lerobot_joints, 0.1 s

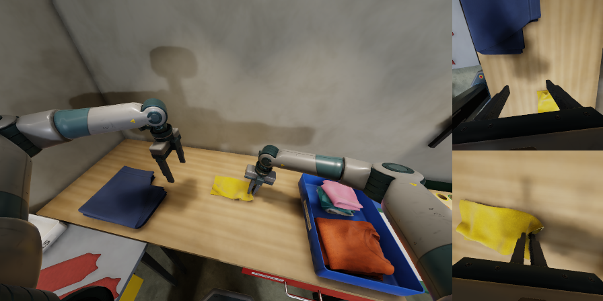R joints 73 24 -94 94 -104 71 74, 597 -38 17, 1 17 -99, -6 -98 -17, 12. L joints 91 57 -91 118 -88 87 -31, 527 289 202, 0 -6 -100, 100 -4 0, 100. Torso joints 741. Base. Camera 139 15 675, 75 12 -65, 16 -99 0
{"right_j1.pos": 73.4, "right_j2.pos": 24.2, "right_j3.pos": -94.0, "right_j4.pos": 94.0, "right_j5.pos": -103.6, "right_j6.pos": 71.2, "right_j7.pos": 74.4, "right_grip.pos": 10, "left_j1.pos": 91.4, "left_j2.pos": 57.0, "left_j3.pos": -90.9, "left_j4.pos": 118.0, "left_j5.pos": -87.8, "left_j6.pos": 87.1, "left_j7.pos": -31.1, "left_grip.pos": 78, "t1.pos": 741.5, "forward.pos": 0.0, "left.pos": 0.0, "turn_left.pos": 0.0}

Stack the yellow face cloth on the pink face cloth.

{"right_j1.pos": 75.3, "right_j2.pos": 23.9, "right_j3.pos": -93.1, "right_j4.pos": 95.4, "right_j5.pos": -102.2, "right_j6.pos": 73.1, "right_j7.pos": 75.6, "right_grip.pos": 5, "left_j1.pos": 91.5, "left_j2.pos": 57.0, "left_j3.pos": -90.9, "left_j4.pos": 118.0, "left_j5.pos": -87.7, "left_j6.pos": 87.1, "left_j7.pos": -31.1, "left_grip.pos": 78, "t1.pos": 741.4, "forward.pos": 0.0, "left.pos": 0.1, "turn_left.pos": 0.0}
